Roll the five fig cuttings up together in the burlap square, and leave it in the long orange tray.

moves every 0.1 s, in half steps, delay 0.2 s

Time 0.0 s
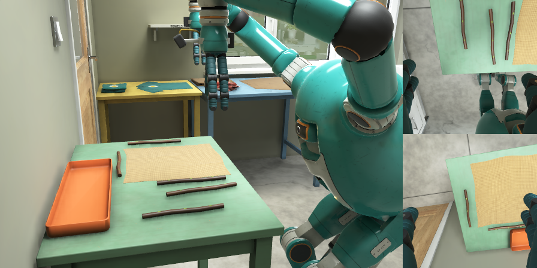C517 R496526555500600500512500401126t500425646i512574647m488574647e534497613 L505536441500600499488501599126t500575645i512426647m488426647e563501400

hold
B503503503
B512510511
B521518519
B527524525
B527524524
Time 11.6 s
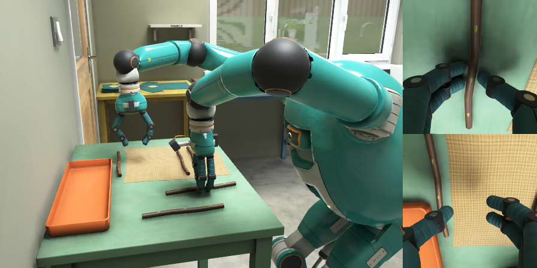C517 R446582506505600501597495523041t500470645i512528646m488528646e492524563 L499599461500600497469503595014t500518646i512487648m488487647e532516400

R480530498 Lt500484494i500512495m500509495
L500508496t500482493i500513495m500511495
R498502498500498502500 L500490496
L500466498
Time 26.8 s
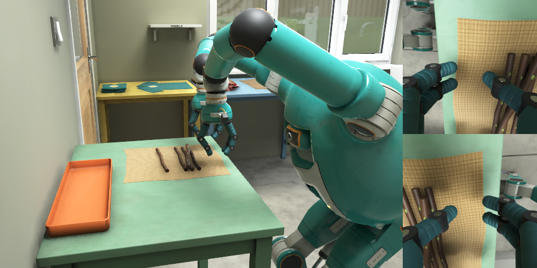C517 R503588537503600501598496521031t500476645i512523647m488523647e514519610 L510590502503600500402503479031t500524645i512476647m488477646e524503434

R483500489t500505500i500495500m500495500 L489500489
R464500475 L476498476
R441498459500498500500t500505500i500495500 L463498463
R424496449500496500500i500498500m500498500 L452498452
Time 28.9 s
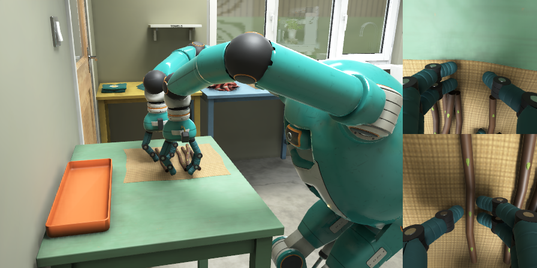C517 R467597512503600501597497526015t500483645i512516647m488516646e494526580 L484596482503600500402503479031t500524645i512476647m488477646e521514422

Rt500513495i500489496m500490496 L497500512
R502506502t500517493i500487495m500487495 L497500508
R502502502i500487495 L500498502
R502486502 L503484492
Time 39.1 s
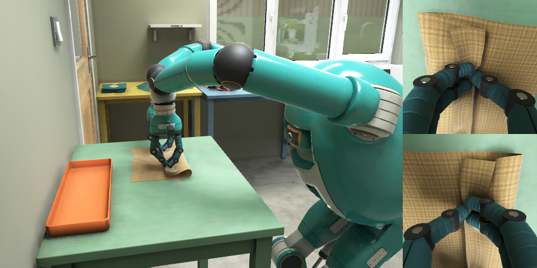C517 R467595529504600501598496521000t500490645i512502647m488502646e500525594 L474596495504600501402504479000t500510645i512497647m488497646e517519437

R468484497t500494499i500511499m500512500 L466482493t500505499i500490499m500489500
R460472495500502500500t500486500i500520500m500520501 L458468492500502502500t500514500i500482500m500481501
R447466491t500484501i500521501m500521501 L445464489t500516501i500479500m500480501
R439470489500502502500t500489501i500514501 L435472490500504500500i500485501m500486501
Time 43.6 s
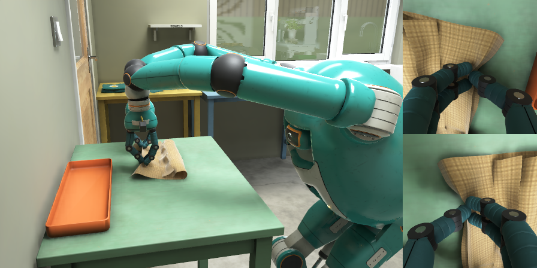C517 R451591526503600501598496519000t500493645i512503647m488504647e496526584 L457593491503600500402503481000t500507646i512495647m488496647e515525446

hold
hold
hold
hold
hold
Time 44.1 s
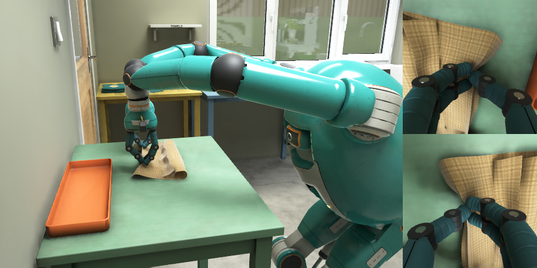C517 R451591526504600501598496519000t500493645i512503647m488504647e496526584 L457593491503600500402503481000t500507646i512495647m488496647e515525446

hold
hold
hold
hold
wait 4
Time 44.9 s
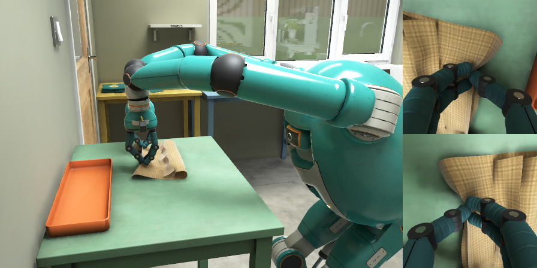C517 R451591526504600501598496519000t500493645i512503647m488504647e496526584 L457593491503600500402503481000t500507646i512495647m488496647e515525446

hold
hold
hold
hold
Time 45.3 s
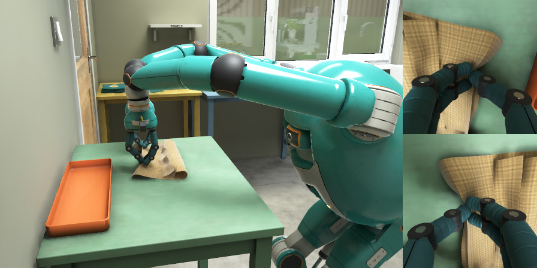C517 R451591526504600501598496519000t500493645i512503647m488504647e496526584 L457593491503600500402503481000t500507646i512495647m488496647e515525446

hold
hold
hold
hold
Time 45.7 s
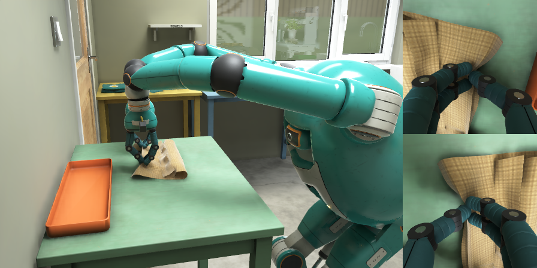C517 R451591526504600501598496519000t500493645i512503647m488504647e496526584 L457593491503600500402503481000t500507646i512495647m488496647e515525446

hold
hold
hold
hold
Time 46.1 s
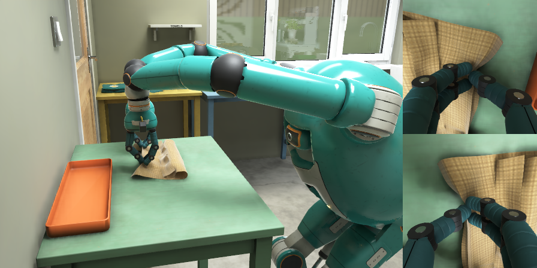C517 R451591526504600501598496519000t500493645i512503647m488504647e496526584 L457593491503600500402503481000t500507646i512495647m488496647e515525446

hold
hold
hold
hold
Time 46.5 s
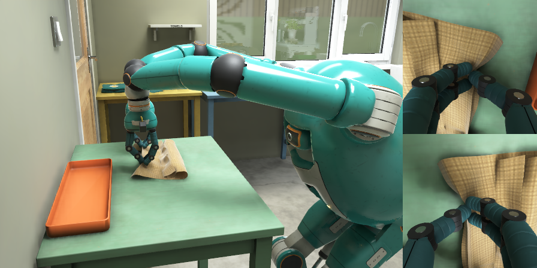C517 R451591526504600501598496519000t500493645i512503647m488504647e496526584 L457593491503600500402503481000t500507646i512495647m488496647e515525446

R514486503 L514488501
R532474507 L532474505
R545470510 L546470506
R553476511 L554476507
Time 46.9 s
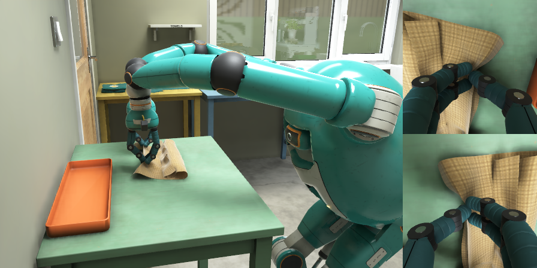C517 R452590527504600501598496519000t500493645i512503647m488504647e496525585 L458592492504600500402504481000t500507646i512495647m488496647e515524445

R557486513 L558486507
R559496513 L559494509
R559502513 L561502509
R557506511e521492532 L559508509
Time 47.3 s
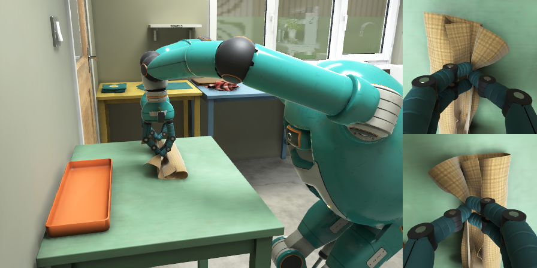C517 R465585529503600501598497519000t500493645i512503647m488504647e500522592 L470587494503600500402503481000t500507646i512495647m488496647e517516439

R555510511e520492528 L556512507
R551514510 L552514506
R547518510 L547516508
R543520510 L546518506
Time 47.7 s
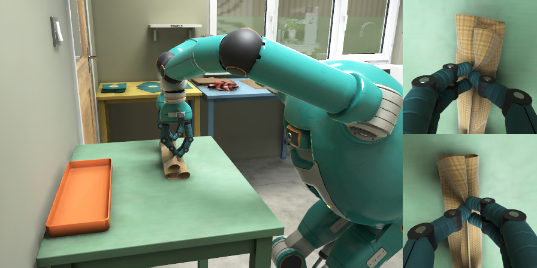C517 R475586531503600501598497519000t500493645i512503647m488504647e504520598 L481588496503600500402503481000t500507646i512495647m488496647e519512435

R537522509 L538522505
R532526507 L530528505
R522530506 L522532502
R514528505 L514530499
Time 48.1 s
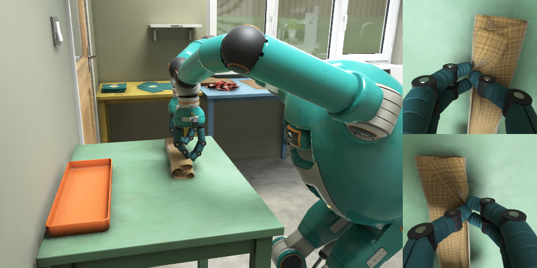C517 R485591533503600501598497519000t500493645i512503647m488504647e507521602 L491592498503600501402503481000t500507646i512495647m488496647e520511433

R508520503 L508518499
hold
L500504498
hold
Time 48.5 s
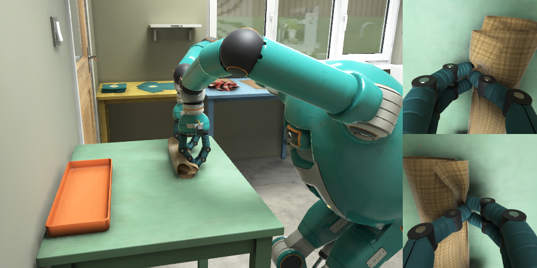C517 R488595533503600501598497519000t500493645i512503647m488504647e507523603 L494597499503600501402503481000t500507646i512495648m488496647e520512433

hold
hold
hold
hold
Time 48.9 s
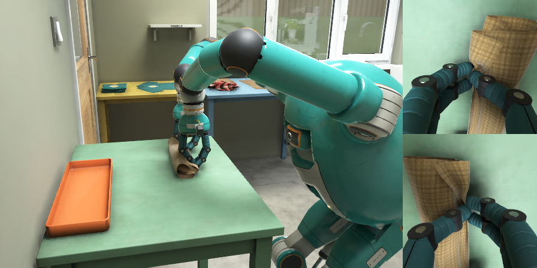C517 R488595533503600501598497519000t500493645i512503647m488504647e507523603 L494597499503600501402503481000t500507646i512495648m488496647e520512433

hold
hold
hold
hold
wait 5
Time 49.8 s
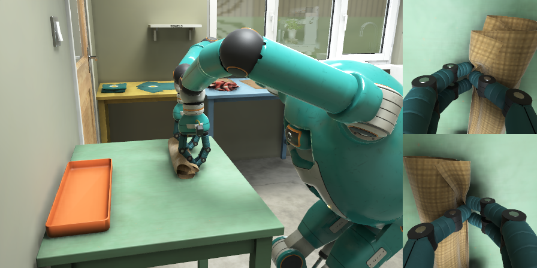C517 R488595533503600501598497519000t500493645i512503647m488504647e507523603 L494597499503600501402503481000t500507646i512495648m488496647e520512433

hold
hold
hold
hold
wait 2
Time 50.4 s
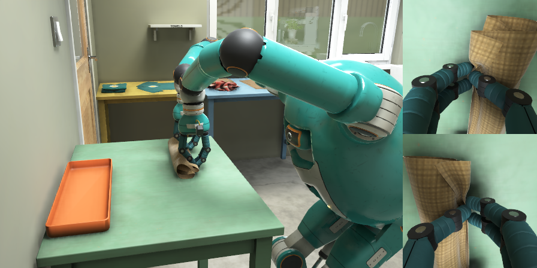C517 R488595533503600501598497519000t500493645i512503647m488504647e507523603 L494597499503600501402503481000t500507646i512495648m488496647e520512433

hold
hold
hold
hold
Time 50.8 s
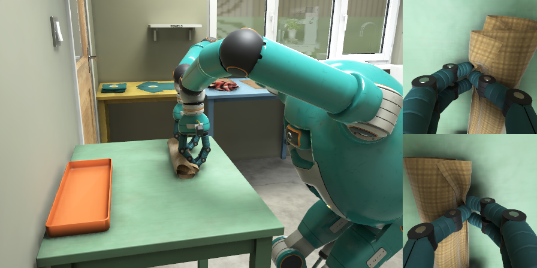C517 R488595533503600501598497519000t500493645i512503647m488504647e507523603 L494597499503600501402503481000t500507646i512495648m488496647e520512433

hold
hold
hold
hold
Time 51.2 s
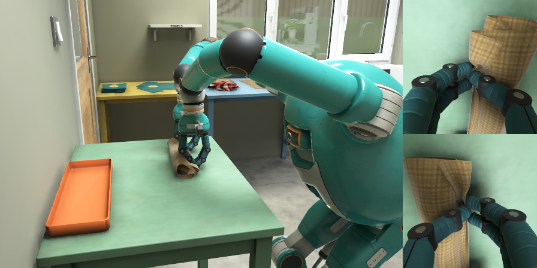C517 R488595533503600501598497519000t500493645i512503647m488504647e507523603 L494597499503600501402503481000t500507646i512495648m488496647e520512433

hold
hold
R504500502t500510495i500492496m500493497 L506502501t500488494i500510495m500508496
R510498505t500495499i500507500m500508500 L510498501t500504499i500494499m500493500e504490502
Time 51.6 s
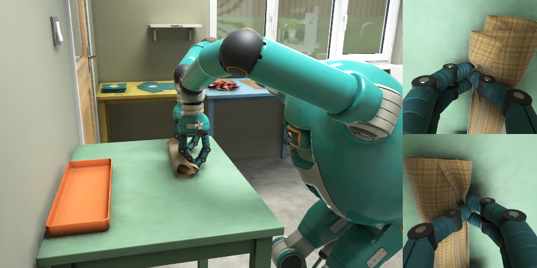C517 R488595533503600501598497519000t500493645i512503647m488504647e507523603 L494597499503600501402503481000t500507646i512495648m488496647e520512433

R514488505t500476501i500521501m500526501 L514490501t500523500i500475500m500474501e506486503
R514476503t500470500i500528500m500533500 L516478501t500529500i500468499m500468500e508484497
R510462501498500500500t500472500i500524500m500528500 L512462501t500528500i500472500m500472500e510480495
R502450502498498500500t500485499i500520499 L504448498500502500500e512476495
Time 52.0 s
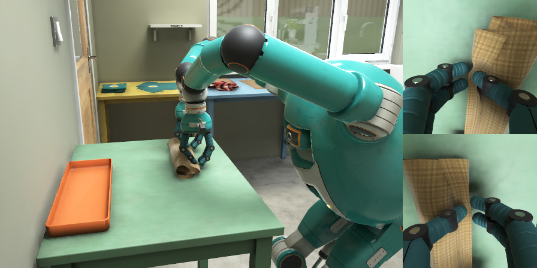C517 R490593534503600501598497519016t500482646i512513647m488516647e508523604 L496595499503600500402503481017t500518646i512484647m488484647e520511434

R483450511500490500500 L489450485500510498500e511482485
R464462521500480498500 L474460470500522498500t500502500
R445478529500470498500 L460478454500530500500
R439496533500464500500 L454496446500534500500
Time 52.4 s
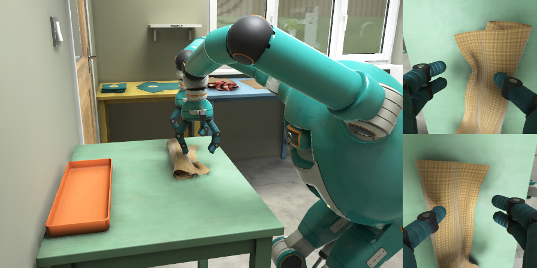C517 R488583536503600501597497524059t500461645i512536647m488538647e510520606 L495585497504600500401504486060t500539645i512462647m488463647e523506431

R447502530502470500500 L460502452500530500500
R462502521502478500500 L471502467500522500500
R481500510500488502500 L485500485500512502500
L496500496
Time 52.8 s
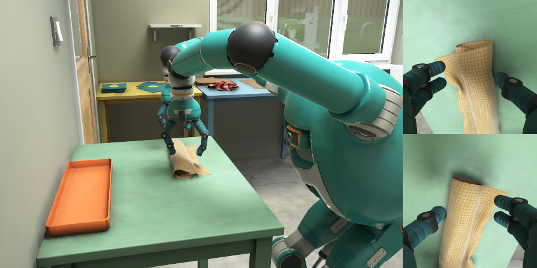C517 R477582542504600502589496545060t500461645i512538647m488538647e511521607 L487584486504600500400504509060t500539646i512462647m488462647e523509424

hold
hold
hold
hold
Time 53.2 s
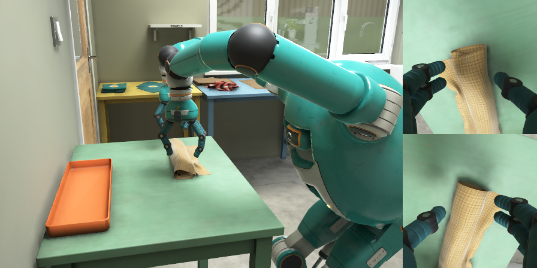C517 R475582543503600501587497548060t500461645i512538647m488538647e510521607 L486584485503600500401503512060t500539646i512462647m488462647e523510423

hold
hold
hold
hold
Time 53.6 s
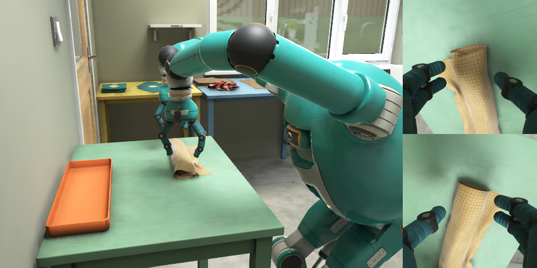C517 R475582543503600502587497548060t500461645i512538647m488538647e510521607 L486584485503600500401503512060t500539646i512462647m488462647e523510423

hold
hold
hold
hold
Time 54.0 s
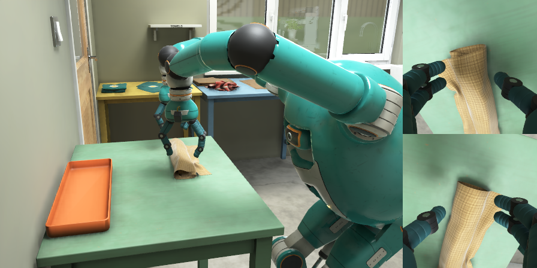C517 R475582543503600502587497548060t500461645i512538647m488538647e510521607 L486584485503600500401503512060t500539646i512462647m488462647e523510423

hold
hold
R506522503500510500500t500497500i500504500m500503500e502498500 L502520500500494500500t500503500i500497500m500497500
R510542505500518500500t500495500i500505500m500505500 L504542502500488500500t500505500i500495500m500495500
